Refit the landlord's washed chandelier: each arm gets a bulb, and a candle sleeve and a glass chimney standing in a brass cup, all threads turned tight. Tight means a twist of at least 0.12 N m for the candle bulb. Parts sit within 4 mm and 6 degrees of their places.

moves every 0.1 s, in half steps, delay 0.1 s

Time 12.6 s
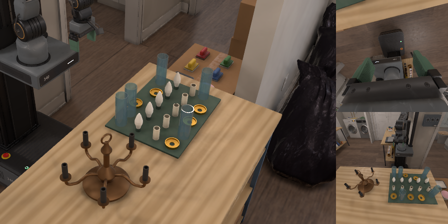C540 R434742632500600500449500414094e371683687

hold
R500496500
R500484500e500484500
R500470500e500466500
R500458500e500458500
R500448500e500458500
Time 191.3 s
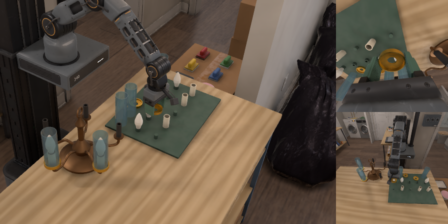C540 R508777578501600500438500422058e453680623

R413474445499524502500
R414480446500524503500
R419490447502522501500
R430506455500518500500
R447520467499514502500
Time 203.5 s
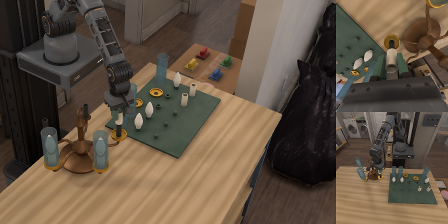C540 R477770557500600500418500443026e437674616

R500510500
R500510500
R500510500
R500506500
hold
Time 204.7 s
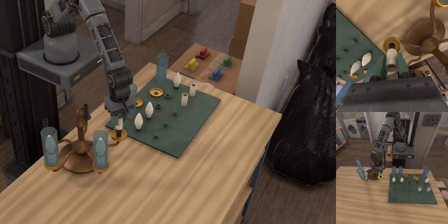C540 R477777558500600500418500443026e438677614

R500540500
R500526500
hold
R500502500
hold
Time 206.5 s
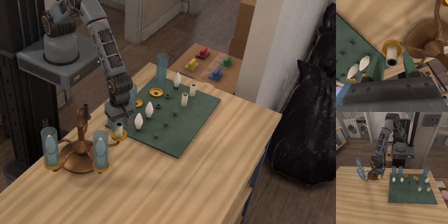C540 R477778558500600500418500443053e439677614

R519444536500502500500
R534460562
R543474581
R550484589500502500500
R551492593
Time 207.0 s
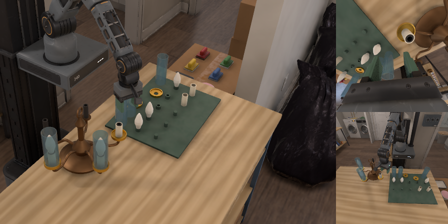C540 R485768572500600499417500444053e438671623

R552496596503500500500
R553500594
R553502594
R552504596
R553504594501498498500
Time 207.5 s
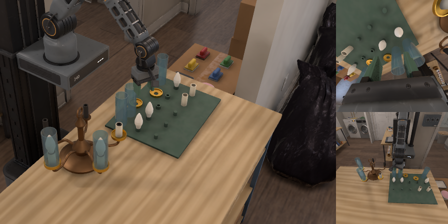C540 R501768601500600500417500444053e444667637

R553506594
R553508594
R551508593
R551510593
R551512593
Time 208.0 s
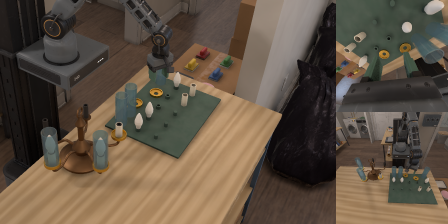C540 R516770627500600500417500444053e451669647

R553514594
R553516594
R551520593500502500500
R548526588500504500500
R545532582501504498500
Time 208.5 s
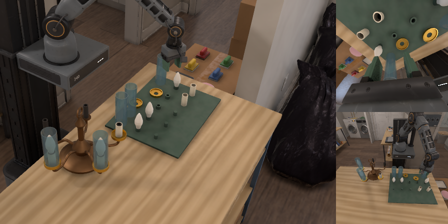C540 R531775653500600499417499445053e461677657

R538538566
R528544546501502498500
R516542524
R505534507
R500520500
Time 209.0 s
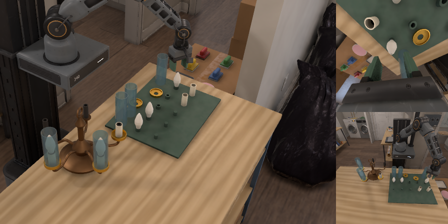C540 R537785664500600500416500446053e468684662

hold
hold
hold
hold
R501520498
R501544498
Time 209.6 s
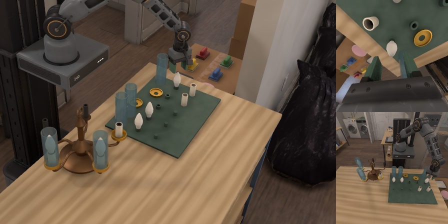C540 R537787664501600500416501446053e469686662

R501562498
R501566498
R500556500
R500540500
R500520500
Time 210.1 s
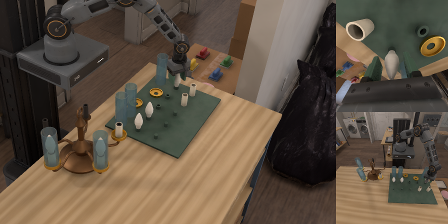C540 R537803664500600500416500446053e475694662

hold
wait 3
R498500499500500500475
hold
hold
hold
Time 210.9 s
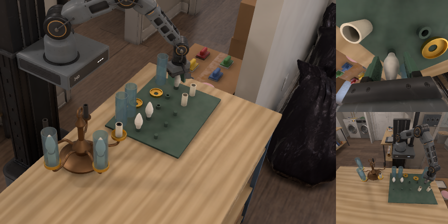C540 R537804664500600500416500446051e476696662

hold
hold
hold
hold
R500486500
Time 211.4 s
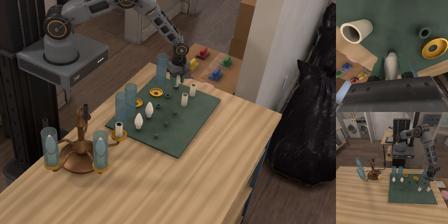C540 R537804664500600500416500446032e476696662

R500462500
R494444492500494500500
R484436476499480502500
R479442460499468502500
R476454452500462500500
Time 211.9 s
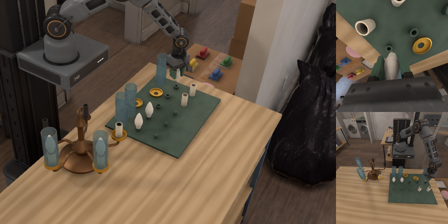C540 R535792660500600500422500438032e471688661

R473466449500458500500
R471472448499458502500
R471474448499458502500
R471476448500458500500
R471478448500458500500
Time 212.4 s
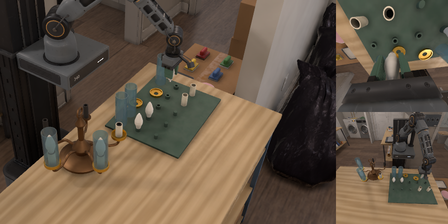C540 R526782645501600500456500410032e462677653

R471478448499458502500
R471480448499456502500
R471480448499456502500
R471480445500458500500
R471482445500458500500
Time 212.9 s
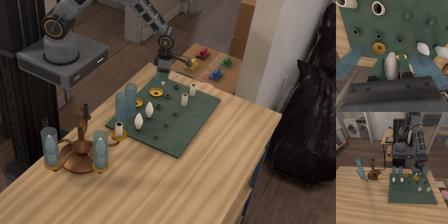C540 R518776630500600500496500400032e455672647

R470482447499458502500
R470482447499458502500
R470484447500458500500
R469484444500458500500
R469484444499458502500
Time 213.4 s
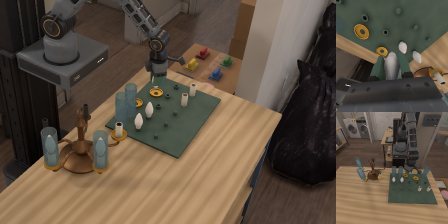C540 R510772616500600501533500406032e450669642

R471482445497456500500
R471484445498456499500
R468486445500458500500
R469486444499458502500
R471484445499458502500
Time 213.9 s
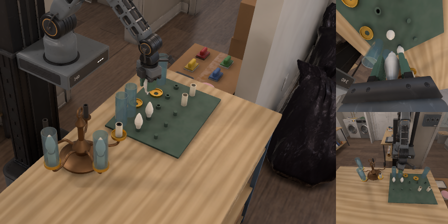C540 R501768601500600500568500427032e444667637

R471484445500458500500
R469486444500458500500
R468488445500458500500
R470488447499458502500
R471490445499458502500
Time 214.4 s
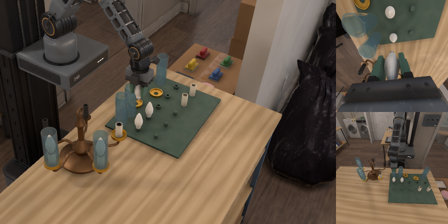C540 R492763584500600500593500464032e439667631

R471492445500456500500
R470492447498456499500
R470492447498458499500
R470494447499458502500
R471498448499458502500
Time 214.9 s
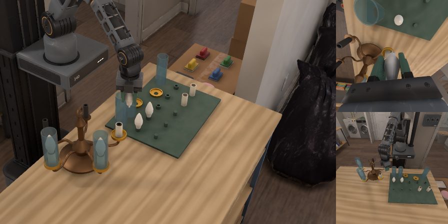C540 R483761569500600500600500505032e436668625

R471504448500458500500
R471510448500458500500
R478522459500466500500
R487532475497480500500
R494530489497490500500
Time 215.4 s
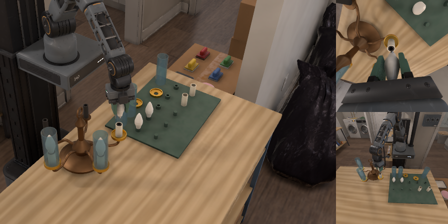C540 R477765558500600501593500536032e435672619

hold
R500502500
hold
hold
R500500500
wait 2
R500502500
R502508501
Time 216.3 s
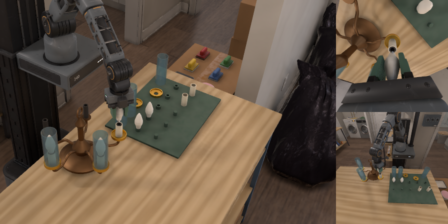C540 R476768557500600500592500539032e436673617

R502510501
R502510501
R500512500
R500512500
R500512500
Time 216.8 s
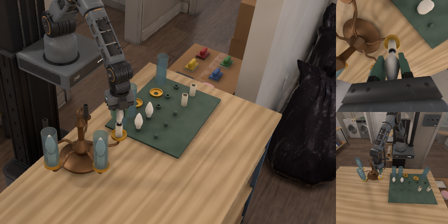C540 R477771558500600500592500539032e437674616

R500510500
R500506500
R500500500
hold
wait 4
R500500500500544500500
